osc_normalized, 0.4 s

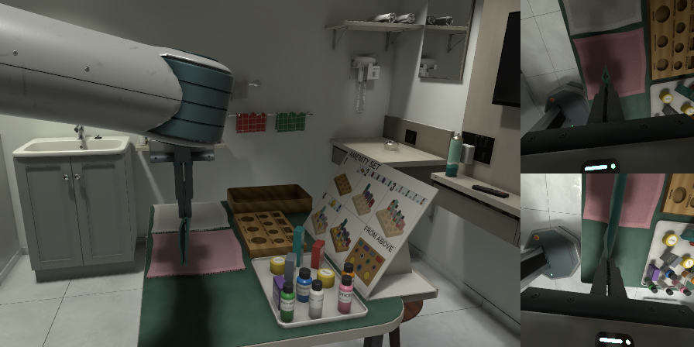R 588 136 210, 1 0 -100, 95 -30 1, 4. L 649 326 210, 0 0 -100, 95 -30 0, 4. Base. Camera 354 -615 525, 47 84 -28, 88 -48 2

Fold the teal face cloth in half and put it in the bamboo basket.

[0.000, 0.000, 0.000, 0.000, 0.000, 0.000, 1.00, 0.002, -0.002, -0.001, 0.000, 0.000, 0.000, 0.97, 0.030, 0.463, -0.265]
